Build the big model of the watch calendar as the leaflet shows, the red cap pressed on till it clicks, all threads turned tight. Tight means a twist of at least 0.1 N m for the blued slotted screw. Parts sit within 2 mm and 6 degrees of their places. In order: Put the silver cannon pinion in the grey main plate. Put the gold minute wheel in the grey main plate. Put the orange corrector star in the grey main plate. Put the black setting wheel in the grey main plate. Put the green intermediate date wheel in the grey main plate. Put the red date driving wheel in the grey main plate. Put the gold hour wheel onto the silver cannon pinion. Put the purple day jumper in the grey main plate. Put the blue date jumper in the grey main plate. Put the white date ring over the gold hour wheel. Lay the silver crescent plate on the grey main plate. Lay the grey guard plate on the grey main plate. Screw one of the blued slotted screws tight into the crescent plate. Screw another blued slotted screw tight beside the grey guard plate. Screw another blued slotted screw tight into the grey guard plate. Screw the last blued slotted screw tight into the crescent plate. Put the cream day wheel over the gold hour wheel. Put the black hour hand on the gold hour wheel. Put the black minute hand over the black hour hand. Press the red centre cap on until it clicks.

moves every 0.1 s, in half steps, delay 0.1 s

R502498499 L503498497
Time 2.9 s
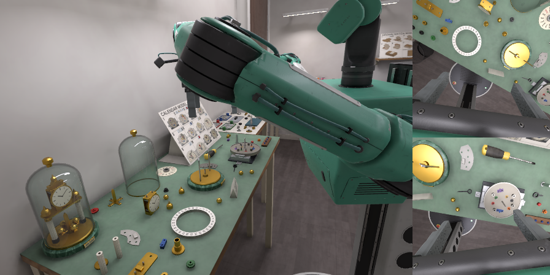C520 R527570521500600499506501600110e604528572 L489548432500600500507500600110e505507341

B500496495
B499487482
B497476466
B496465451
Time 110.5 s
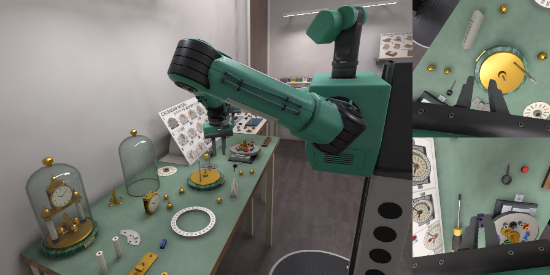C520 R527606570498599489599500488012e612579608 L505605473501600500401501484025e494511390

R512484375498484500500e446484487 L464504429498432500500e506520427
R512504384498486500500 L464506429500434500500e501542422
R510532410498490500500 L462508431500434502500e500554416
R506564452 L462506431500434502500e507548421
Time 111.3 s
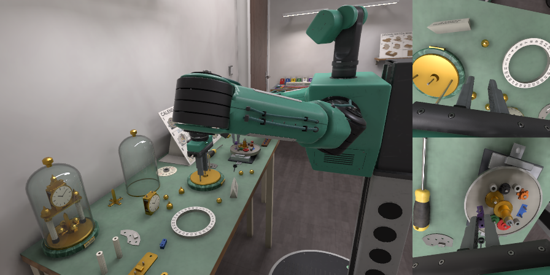C520 R530618540500599488600500500012e601582604 L489608443501600500462501408025e498526355

L464510429500432502500e527536441
L463508433498432501500e527542443
L465510434498434500500e528540447
L465512434500434500500
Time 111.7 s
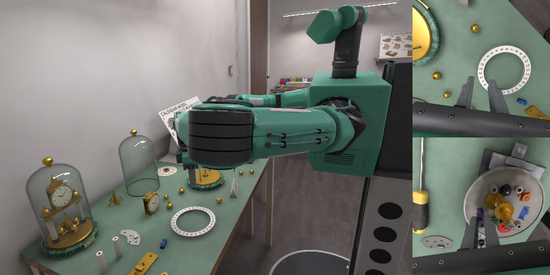C520 R530619540500599488600500500012e602583604 L481610428500600500512500401025e504535341

L465512432500434500500
R502500499 L465514432498434500500
L465516434498434501500e524534469
L464518436498432501500
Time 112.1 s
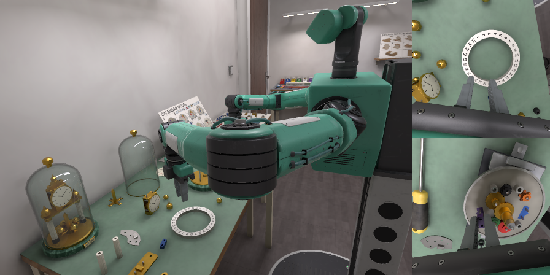C520 R530619540500599488600500500012e602583604 L472613413500600500559500419025e512542330

L465520434500432500500
L466522436500434500500
L470528439500436500500
L472532446498438501500
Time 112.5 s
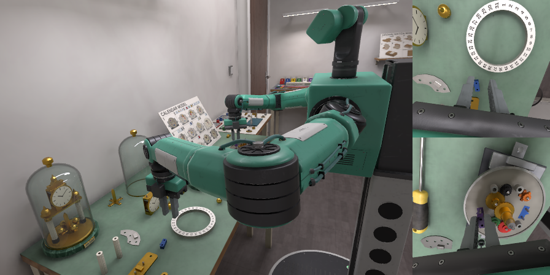C520 R530619540500599488600500500012e602583604 L463619397500600501593500463025e519550323

L478536455498454501500
L487538470500478500500
L494530484500494500500
L497512495
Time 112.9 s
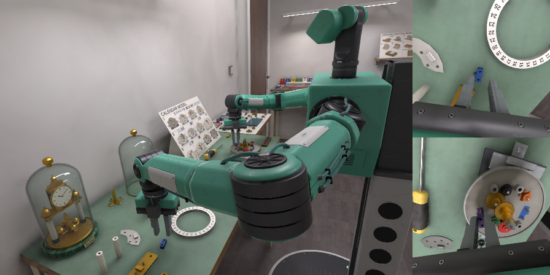C520 R530619540500599488600500500012e602583604 L460628390500600500599500485025e520552321

L502500500
hold
hold
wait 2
R503500503 L505498505
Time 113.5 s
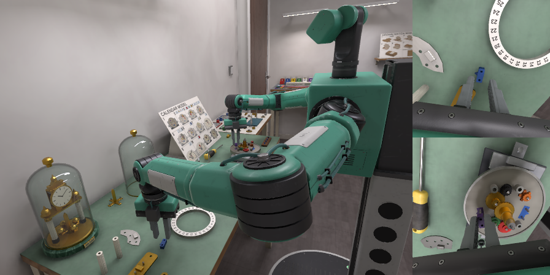C520 R530619540500599488600500500012e602583604 L459628390500600500599500484025e520552321

R505500505
hold
hold
hold
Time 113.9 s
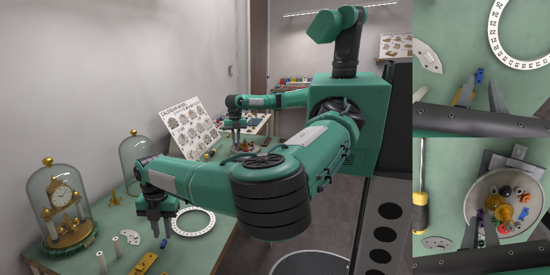C520 R530619541500599488600500500012e602583604 L460628391500600500599500484025e520552322

R500500498
R500504498
R500506498
R502508500
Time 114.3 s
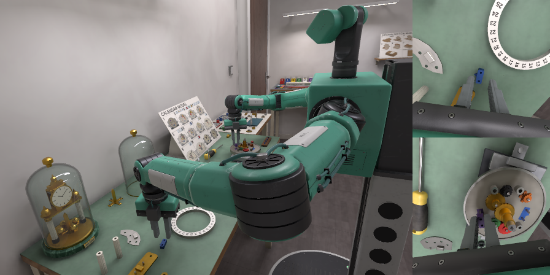C520 R530620540500599488600500500012e602583604 L460628390500600500599500484025e520552322

R503508503
R503508503
R502508500
R502510500
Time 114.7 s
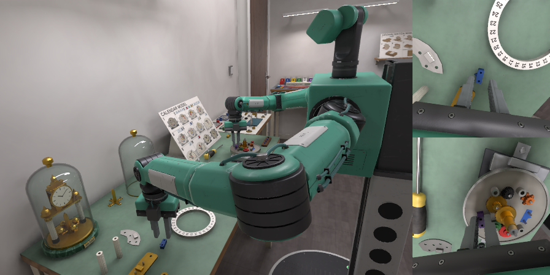C520 R530622540500599488600500500012e602584604 L460628390500600500599500484025e520552322

R502510500
R504510501
hold
hold
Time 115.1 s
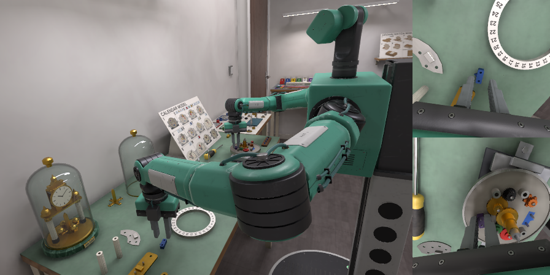C520 R530624540500599488600500500012e603584604 L460628390500600500599500484025e520552322

R502498500
hold
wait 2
R502498500500500500510
R502500500500500500505
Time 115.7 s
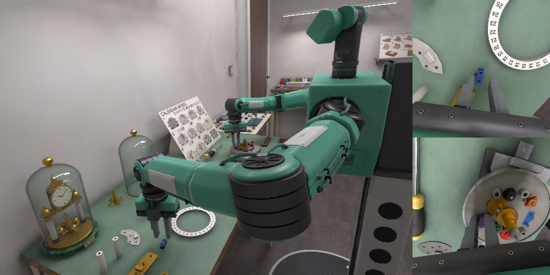C520 R530624540500599488600500500012e602585604 L460628390500600500599500484025e520552322

R502498500
R504484501 L500510498500502500500
R504466501 L499528498500506500500
R507450512 L499532498500506502500
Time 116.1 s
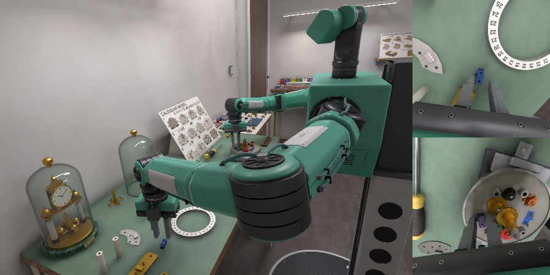C520 R530623540500599488600500500017e602584604 L460629390500600500599500484025e520552322

R511440530502502500500 L500524498
R529446559504502501500 L502512499
R547460584504500501500 L502504500500500500500
R563474602504498499500
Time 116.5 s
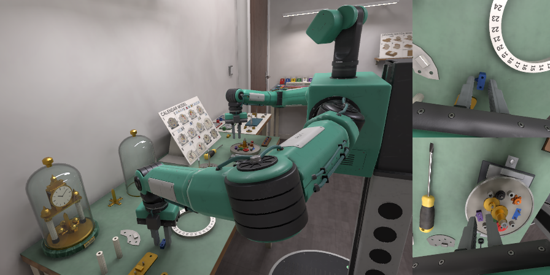C520 R534611549500599490600500499017e611577609 L459635390500600500598500481025e519553322

R570484608504500499500 L504498501500500500475
R574492607506500500500 L502498500
R577494604506500500500
R580496602506500500500
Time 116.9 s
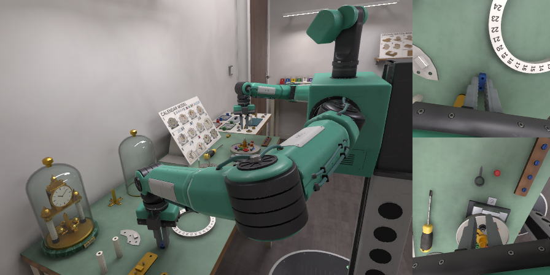C520 R547608570500600493600500500017e630572612 L459635390500600500598500481011e519553323

R580498602506500500500
R582500601506500500500
R583502597506500500500
R562502567
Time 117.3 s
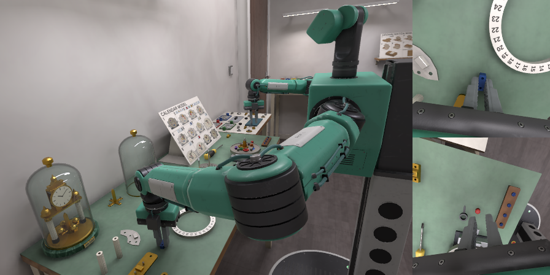C520 R564608592500600497600500500017e655565611 L459635390500600500598500481011e519553323

R526500527
hold
hold
hold
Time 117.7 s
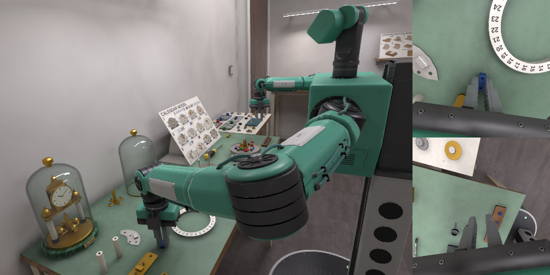C520 R572608601500600498600500500017e665561609 L459635390500600500598500481011e518553323

hold
hold
L503498497
R500498498
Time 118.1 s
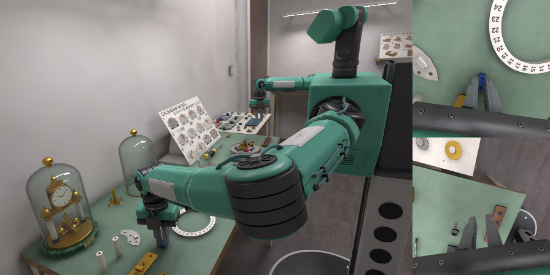C520 R572608601500600498600500500017e665561609 L459635390500600500598500481011e518553323

hold
R502498499
hold
R512500509 L502492500
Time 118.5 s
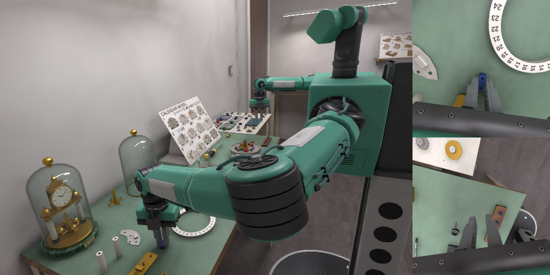C520 R572608601500600498600500500017e665561609 L459635390500600500598500481011e519553322

R539506541502500500500 L503472503
R561510562504500501500 L511450513500506500500
R556516555 L527436540500526500500
R536518536 L542436564500546500500
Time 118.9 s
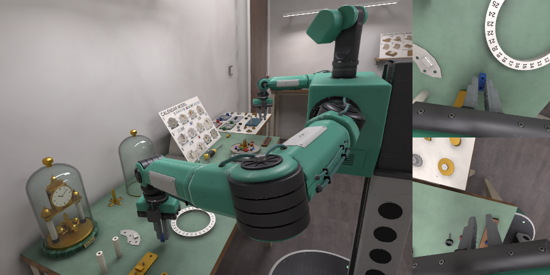C520 R580610610500600500600500500017e672558606 L461628392500600500597500477011e520553322

R514512518 L552448583500560500500e473476524
L558458591500566498500e465472533
L561464594500566498500e459470541
L563468594500566500500e454468551
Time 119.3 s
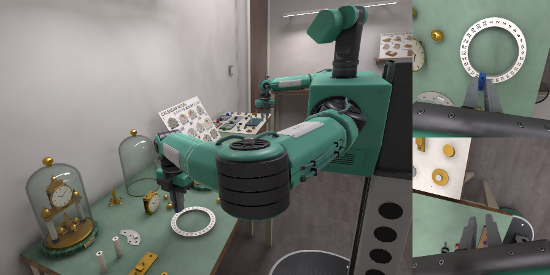C520 R583612613500600500600500500017e676555604 L472617410500600500577500437011e515548326

L563472594502566500500e453468558
R502498499 L563476596502568499500e451468566
L563478596500568498500
L563480596500566500500
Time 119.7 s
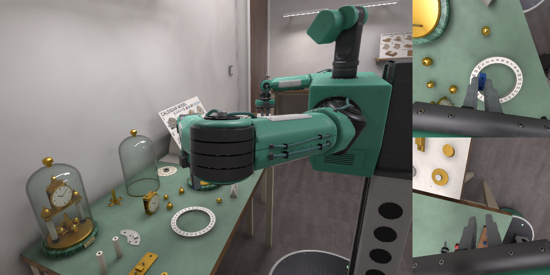C520 R583612613500600500600500500017e676556604 L486612431500600500536500407011e504541339

L563482596502566500500
L563484596502566499500e454474596
L565484596502566499500e458472609
L563486596502566500500e464476613
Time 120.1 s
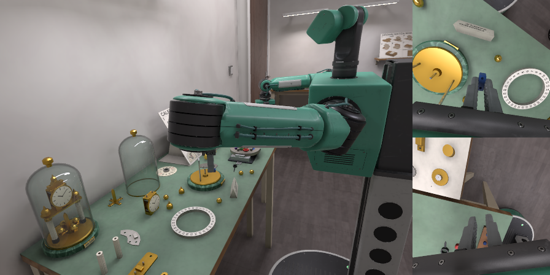C520 R583612613500600500600500500017e676556604 L499608453500600500487500401011e494535358

L563488596500566500500e469482616
L563486596500566498500e476486620
L563488596502566499500
L563490594502566500500
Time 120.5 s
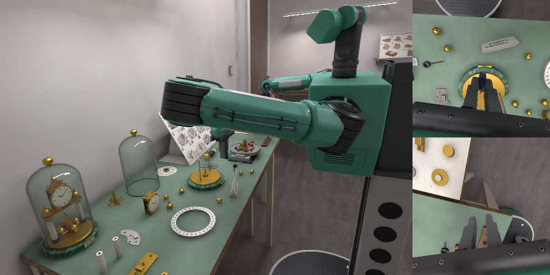C520 R583612613500600500600500500017e676555604 L513605474500600499440499420011e487530384

L563492594502566500500
L563492596502566499500
L563492596502568499500e512504616
L563494596502568500500
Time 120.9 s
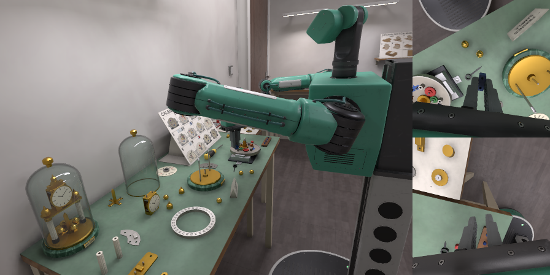C520 R583612613500600500600500500017e676555604 L527604496501600499409500459011e486530410

L565496596502566500500
L565498596502566500500
L563502596502566500500
L562506592500564500500
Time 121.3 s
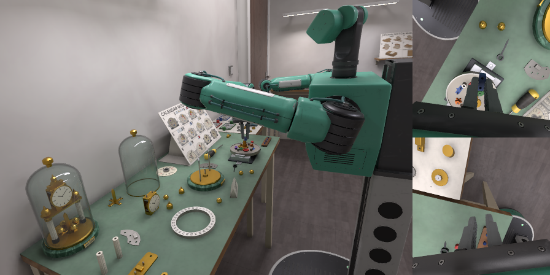C520 R583612613500600500600500500017e676555604 L541603517500600499400500509011e492532436

L555514584500554500500
L546528571502538499500
L527552542502520499500
L509566513
